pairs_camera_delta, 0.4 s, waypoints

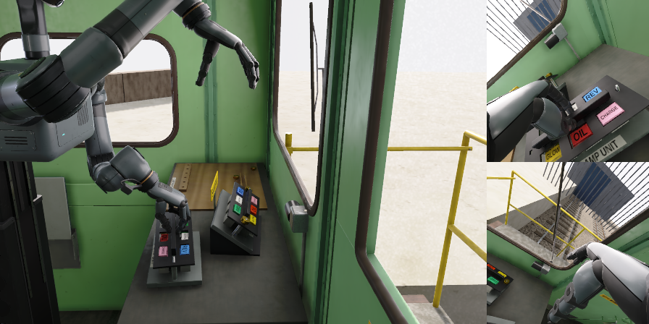R -38 -182 936, -1 95 31, 100 3 -5, 96, tips 17 -13 122, 29 106 123, 6 107 125, -18 107 121. L -192 184 1156, 3 95 31, -100 5 -8, 6, tips 18 -34 123, 24 -57 124, 6 -56 123, -14 -43 57. Base. Camera 639, 1 -95 -31

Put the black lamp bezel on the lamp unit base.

R: position x=+0 y=+0 z=+1 | L: position x=+2 y=+1 z=-1 rotation rx=-0.1 ry=-0.1 rz=+0.0 grip=-6 thumb thumb_x=+3 thumb_y=-28 thumb_z=-13 index index_x=-1 index_y=+16 index_z=-7 middle middle_x=+0 middle_y=+13 middle_z=-7 ring ring_x=+0 ring_y=+0 ring_z=+0 | base forward=+0 left=+0 turn_left=+0.0
